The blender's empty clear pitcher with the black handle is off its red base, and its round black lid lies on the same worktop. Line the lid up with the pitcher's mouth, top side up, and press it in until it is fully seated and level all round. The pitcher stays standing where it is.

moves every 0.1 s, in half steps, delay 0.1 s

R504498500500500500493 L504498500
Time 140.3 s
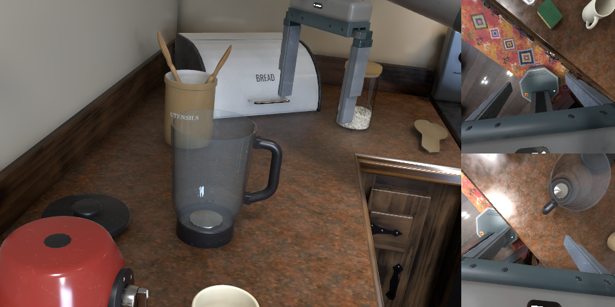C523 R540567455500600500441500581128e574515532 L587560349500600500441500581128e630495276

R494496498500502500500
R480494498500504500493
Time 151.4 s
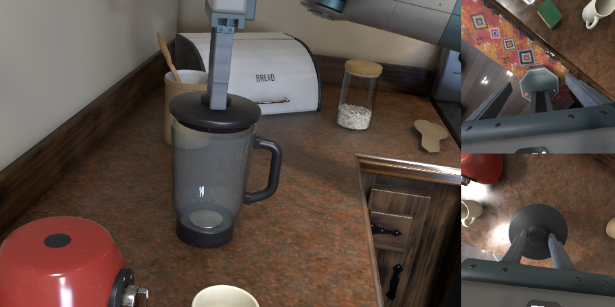C523 R501567451500600500489500599050e552525514 L587560349500600500441500581128e630496276

R504512500
R504512500
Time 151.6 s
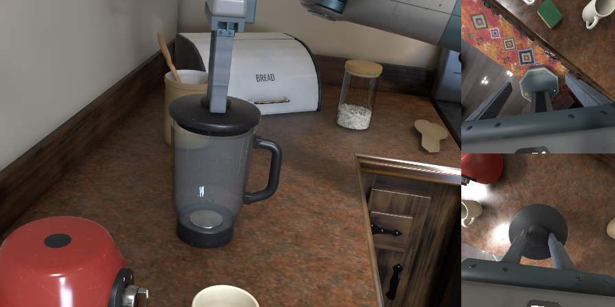C523 R501568451500600500489500599050e552526514 L587560349500600500441500581128e630496276

R504512500
R504512500
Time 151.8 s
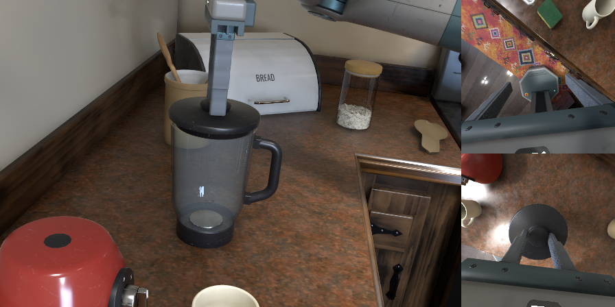C523 R501569451500600500489500599050e552526514 L587560349500600500441500581128e630496276

R502512500
R502512500
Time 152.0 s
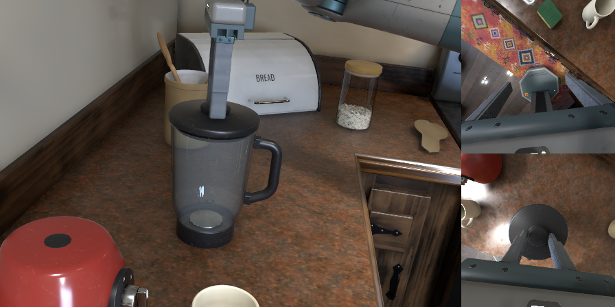C523 R501570451500600500489500599050e553526514 L587560349500600500441500581128e630496276

R502512500
R504512500
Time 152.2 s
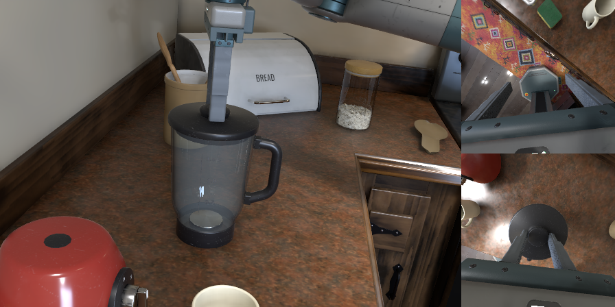C523 R501572451500600500489500599050e553526515 L587560349500600500441500581128e630496276

R504514500
R504520500
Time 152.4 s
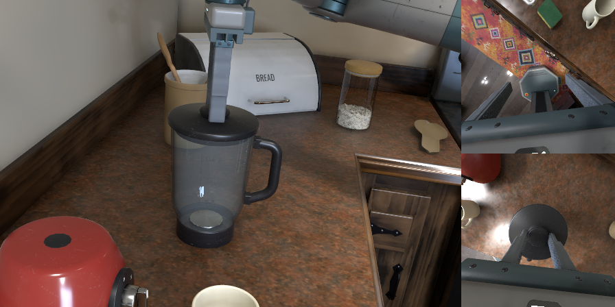C523 R501572451500600500489500599050e553527515 L587560349500600500441500581128e630495276

R504524500
R502498500
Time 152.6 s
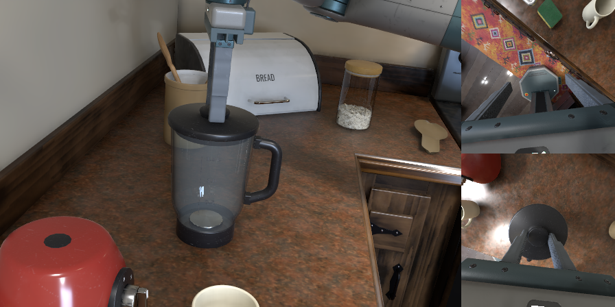C523 R501572451499600500489499599050e553527515 L587560349500600500441500581128e630496276

hold
hold
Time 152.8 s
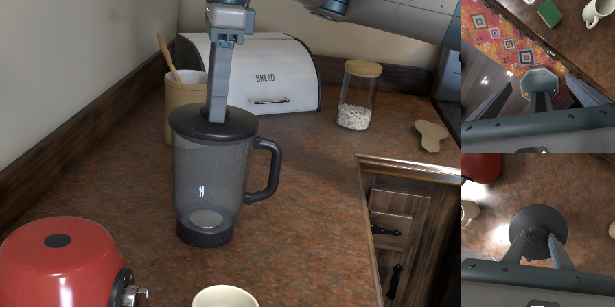C523 R501572451499600500489499599050e553527515 L587560349500600500441500581128e630496276

hold
hold
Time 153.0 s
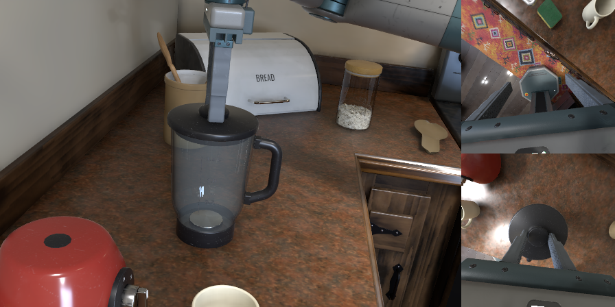C523 R500572451500600500489500599050e553527515 L587560349500600500441500581128e630496276

hold
R506498500500500500512
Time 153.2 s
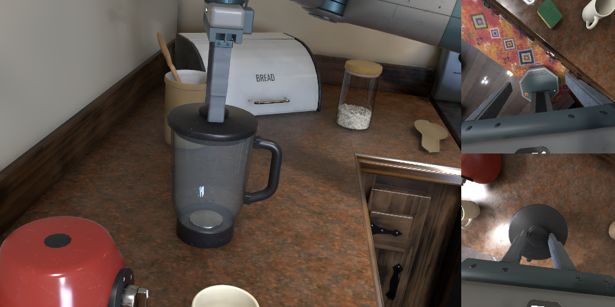C523 R500572451500600500489500599050e553527515 L587560349500600500441500581128e630496276

R506498498
hold
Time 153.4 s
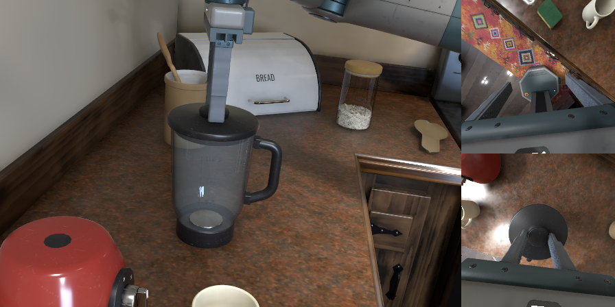C523 R501572451500600500489500599061e553527515 L587560349500600500441500581128e630496276

hold
R504496500500500500514
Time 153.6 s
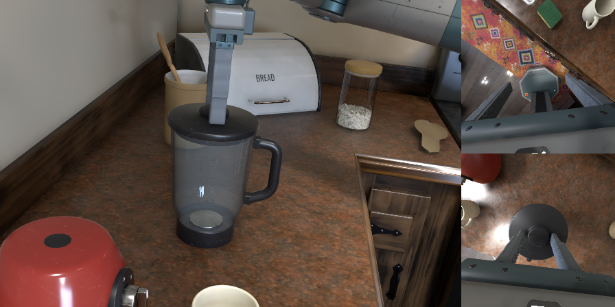C523 R501572451500600500489500599062e553527515 L587560349500600500441500581128e630496276

R506488500
R508474500500500500513
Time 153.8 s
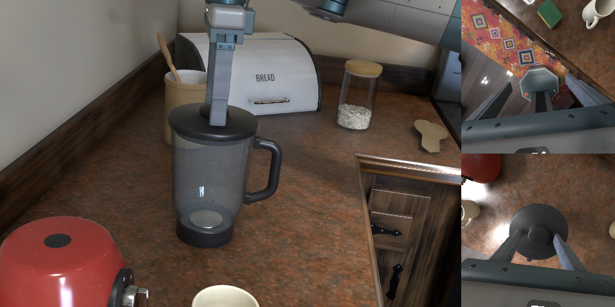C523 R501572451500600500489500599076e553527515 L587560349500600500441500581128e630495276

R516450502
R526430501500500500513
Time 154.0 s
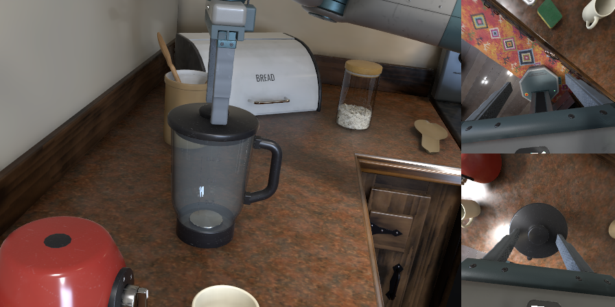C523 R501570451500600500489500599089e553526515 L587560349500600500441500581128e630495276

R544418503
R562418506500500500513
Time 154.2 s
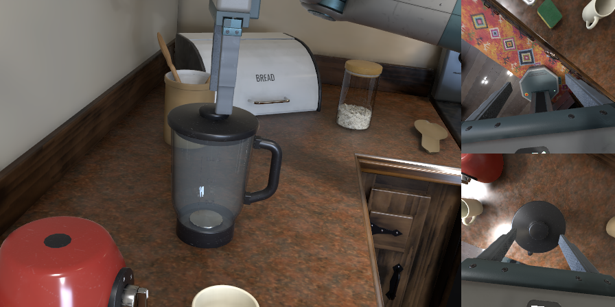C523 R503564451500600500489500599102e553526514 L587560349500600500441500581128e630496276

R570430508
R570448508500500500513e518484516
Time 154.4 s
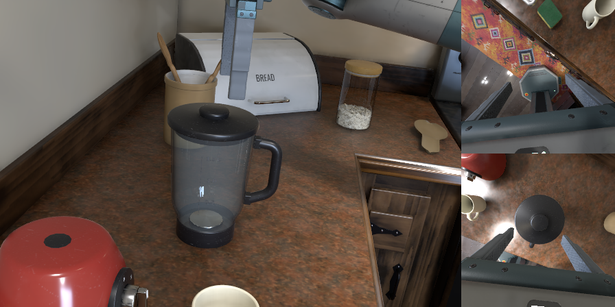C523 R508558452500600500489500599115e553525515 L587560349500600500441500581128e630496276

R560464507e520478517
R550476505
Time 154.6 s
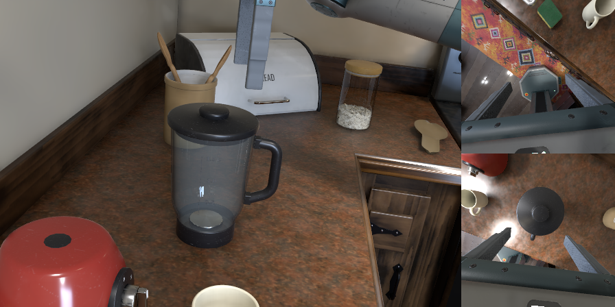C523 R513554452499600500489500599128e554524516 L587560349500600500441500581128e630496276

R536486503
hold
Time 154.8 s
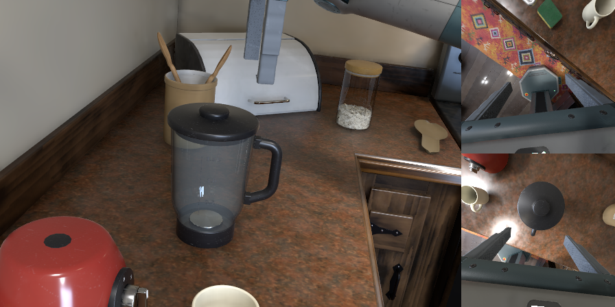C523 R517552453499600500489500599128e556522518 L587560349500600500441500581128e630496276

hold
hold
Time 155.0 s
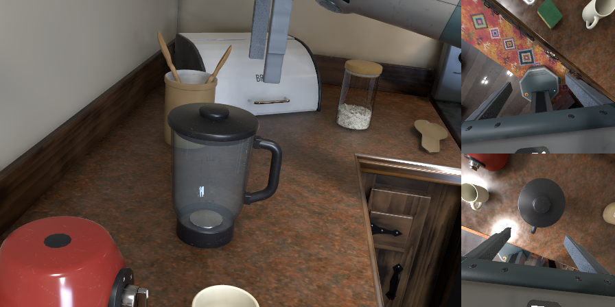C523 R518552453499600500489500599128e557522519 L587560349500600500441500581128e630496276

hold
hold
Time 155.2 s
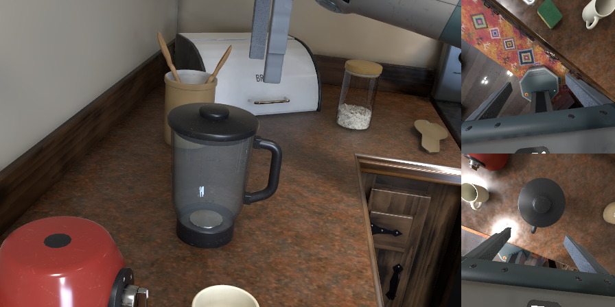C523 R518552453500600500489500599128e557522519 L587560349500600500441500581128e630496276

hold
hold
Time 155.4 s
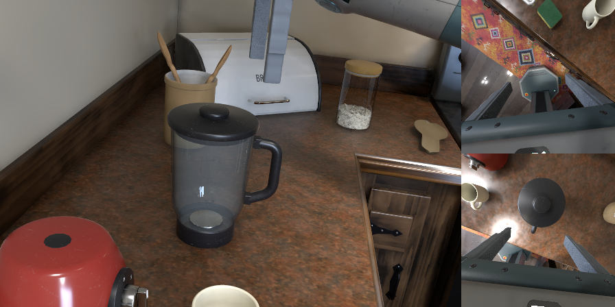C523 R518552453500600500489500599128e557522519 L587560349500600500441500581128e630496276

hold
hold
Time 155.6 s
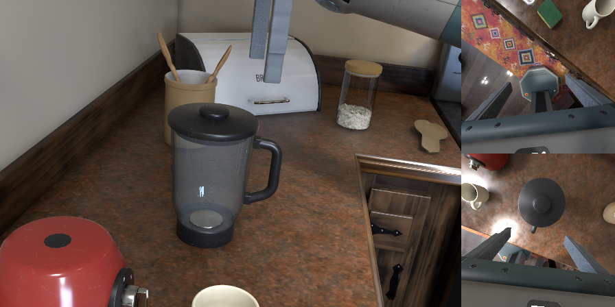C523 R518552453500600500489500599128e557522519 L587560349500600500441500581128e630496276

hold
